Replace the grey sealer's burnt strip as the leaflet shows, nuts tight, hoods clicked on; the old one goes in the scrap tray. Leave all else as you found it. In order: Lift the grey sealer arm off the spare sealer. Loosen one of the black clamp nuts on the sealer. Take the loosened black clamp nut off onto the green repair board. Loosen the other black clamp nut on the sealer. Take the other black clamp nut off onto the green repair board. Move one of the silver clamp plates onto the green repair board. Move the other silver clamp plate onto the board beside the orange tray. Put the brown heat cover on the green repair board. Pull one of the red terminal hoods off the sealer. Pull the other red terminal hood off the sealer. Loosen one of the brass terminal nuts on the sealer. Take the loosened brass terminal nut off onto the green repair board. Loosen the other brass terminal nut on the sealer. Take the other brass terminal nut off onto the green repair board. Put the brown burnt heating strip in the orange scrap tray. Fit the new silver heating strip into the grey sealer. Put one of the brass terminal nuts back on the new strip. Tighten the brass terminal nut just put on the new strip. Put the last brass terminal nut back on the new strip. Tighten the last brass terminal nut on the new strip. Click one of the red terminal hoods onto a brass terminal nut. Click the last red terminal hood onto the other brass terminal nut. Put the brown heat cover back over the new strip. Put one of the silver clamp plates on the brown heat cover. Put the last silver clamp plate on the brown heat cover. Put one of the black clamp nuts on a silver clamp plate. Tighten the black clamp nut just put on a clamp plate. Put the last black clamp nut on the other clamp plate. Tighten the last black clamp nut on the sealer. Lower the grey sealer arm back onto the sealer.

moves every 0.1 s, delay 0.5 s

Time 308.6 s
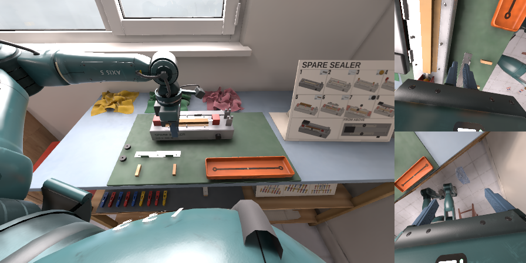C545 R605536280500600501595500469110e630515218 L481589336501600501502501400014e408528322 E518545

hold
hold
hold
hold
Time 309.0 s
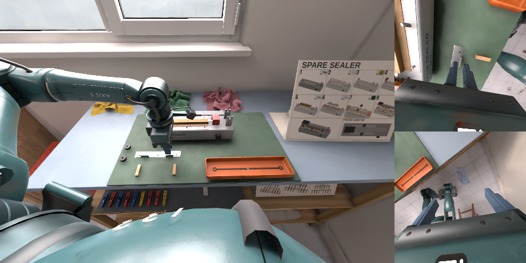C545 R605536280500600501595500469110e630515218 L476599329500600500502500400014e402533319 E518545

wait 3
L500504500
L500508500
L500512500
L500514500
L500512500
L500507500
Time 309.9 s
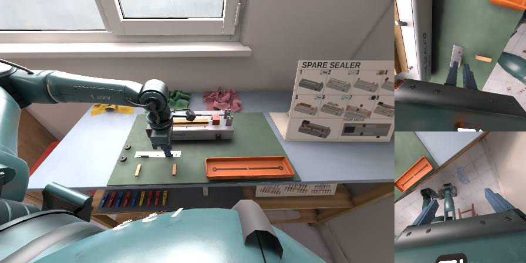C545 R605536280500600501595500469110e630515218 L476600329500600500502500400014e401534319 E518545

hold
hold
L500500500500500500486
hold
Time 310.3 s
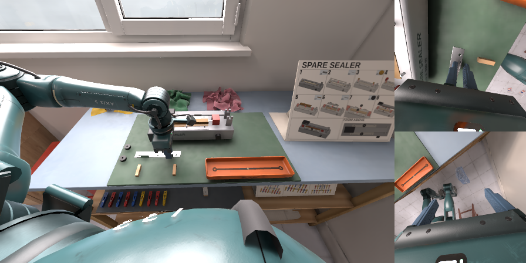C545 R605536280500600501595500469110e630515218 L476605328500600500502500400014e402536319 E518545

hold
hold
hold
hold
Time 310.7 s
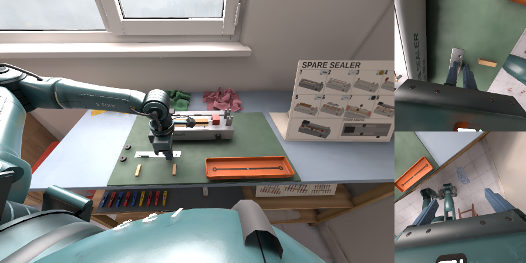C545 R605536280500600501595500469110e630515218 L476607329500600500502500400014e402536319 E518545

L500496500
L500490500
L501479501
L505470503
L512461509e510481505
L520457516e519478510
